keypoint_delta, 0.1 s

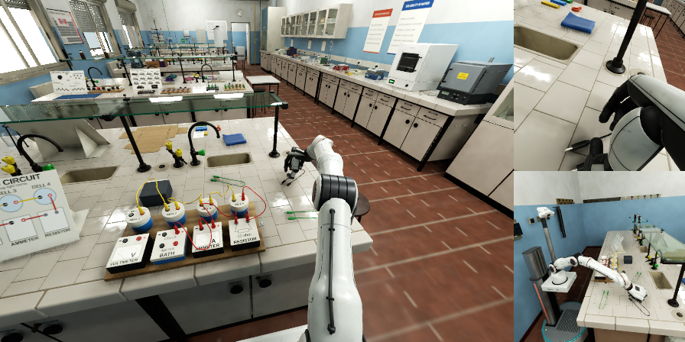R 173 657 875, -32 94 -9, -13 4 99, 17, tips 24 39 155, 24 94 157, 8 61 105, -14 57 94, -30 55 84. Base. Camera 1599, 0 59 81, 100 0 0

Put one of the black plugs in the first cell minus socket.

R500500499500501505501500496i500500500m500500500r500500500l500501499
